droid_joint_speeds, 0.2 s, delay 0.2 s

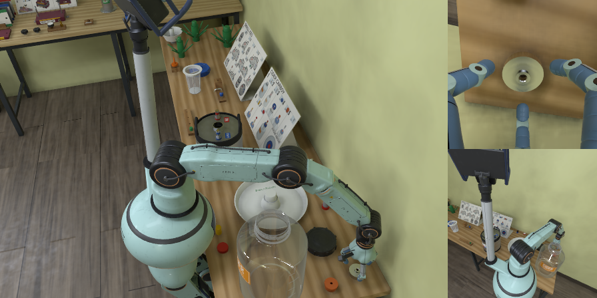R joints 22 75 57 3 43 -97, 584 -247 42, 0 0 -100, 30 95 0, 74, tips 0 -45 146, 39 23 147, -39 23 147. Torso joints 318. Base. Camera 7 -1027 1460, 11 73 -67, 98 -21 -6

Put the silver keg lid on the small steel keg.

[0.00, 0.08, -0.08, 0.00, 0.00, 0.00, 0.48, 0.000, 0.000, 0.000, 0.000, 0.000, 0.000, 0.000, 0.000, 0.000, 0.000, 0.000, 0.000, 0.00]
